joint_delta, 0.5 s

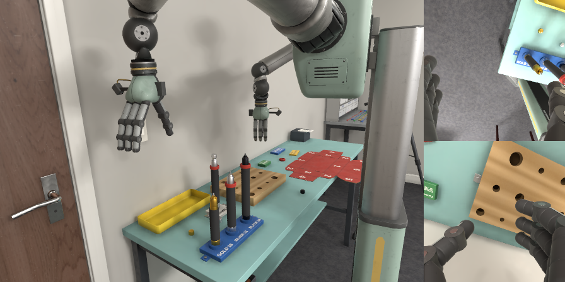R joints 98 67 -124 123 -66 -11 36, 384 -339 191, 0 0 -100, -27 96 0, 50, tips 0 -34 145, 23 33 146, 0 34 147, -23 33 146. L joints 147 73 -144 121 -83 13 -138, 407 419 368, 0 0 -100, 0 -100 0, 126, tips 0 76 145, 23 -74 147, 0 -74 147, -23 -74 147. Torso joints 935. Base. Camera -44 917 524, 47 -84 -26, -88 -48 -4

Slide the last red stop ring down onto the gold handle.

R431627494296583547183501t500500500i500500500m500500500r500500500 L498498500499502500500500 B500500500
